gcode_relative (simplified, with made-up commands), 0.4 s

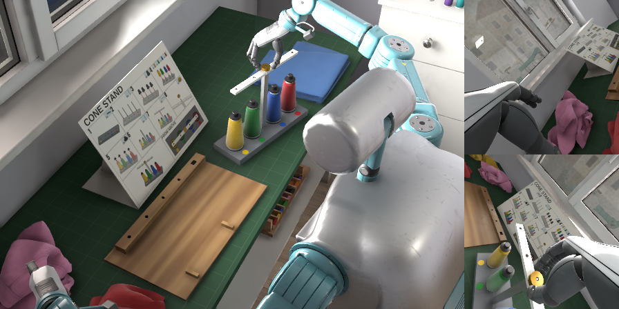R 619 -444 988, 0 1 -100, 81 59 1, 28, tips 15 25 124, 24 68 126, 7 68 126. L 515 459 996, 34 -14 -93, -88 31 -36, 96, tips 15 12 123, 21 -106 124, 4 -106 125. Base. Camera -173 812 2034, 43 -59 -69, -81 -59 0

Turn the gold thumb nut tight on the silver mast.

T1 G91 G1 X0.9 Y-0.2 Z-0.9 A-0.3 B0.1 C0.8 S6.5
T1 M100 (thumb) 0.5 4.5 -1.5
T1 M100 (index) -0.9 -2.3 -0.8
T1 M100 (middle) -1.0 -2.0 -1.5
